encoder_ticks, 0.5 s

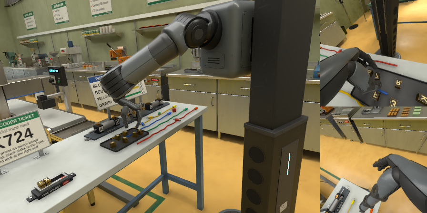R joints -1 67 22 124 -116 83 -76, 502 -294 347, 43 60 -68, 49 -79 -38, 96, tips 17 -13 122, 29 106 123, 6 107 125, -18 107 121. L joints 17 59 -28 99 93 -103 -80, 386 337 64, -28 24 -93, 46 88 9, 19, tips 17 -22 123, 26 -71 125, 6 -44 75, -13 -40 67. Torso joints 741. Base. Camera -502 706 445, 82 -49 -30, -53 -84 -8
2032,2813,2301,3462,734,2993,1179,96,17,-13,122,29,106,123,6,107,125,-18,107,121,2239,2722,1726,3175,3104,872,1136,19,17,-22,123,26,-71,125,6,-44,75,-13,-40,67,741,0,0,2048

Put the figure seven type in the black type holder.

2032,2813,2301,3462,734,2993,1178,96,17,-13,122,29,106,124,6,107,125,-18,107,121,2245,2712,1714,3168,3092,873,1128,19,17,-22,123,26,-71,125,6,-44,75,-13,-40,67,741,0,0,2048
